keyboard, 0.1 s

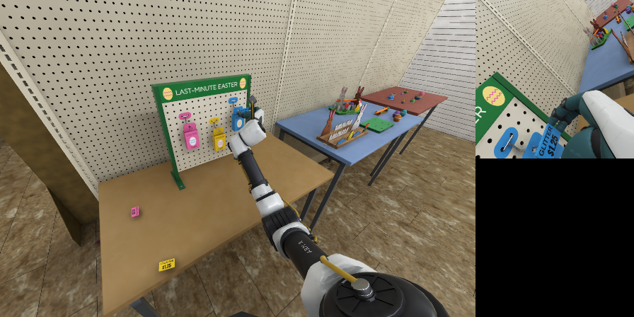R 41 297 741, -54 16 83, 84 -1 55, 44, tips 15 15 124, 24 74 125, 6 74 125, -10 43 56, -22 41 51. Base. Head -34 34. Camera 1438, 2 60 80, 100 -3 0

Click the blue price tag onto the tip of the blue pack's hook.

> a1 w1 x15
